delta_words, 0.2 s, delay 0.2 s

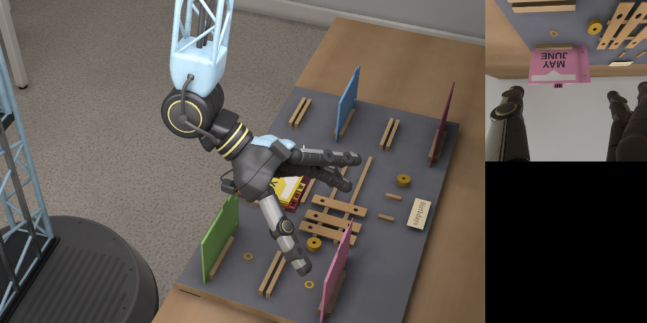R 119 841 786, 73 61 -31, 43 -6 90, 152, tips 0 -92 176, 30 124 157, 0 91 178, -30 123 159. Camera 1002, -1 67 74, 100 1 0

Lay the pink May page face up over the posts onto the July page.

R right 9 down 12 near 22 tipnear 4 ccw 3 tipright 2t500501500i500499501m500500500r500502498
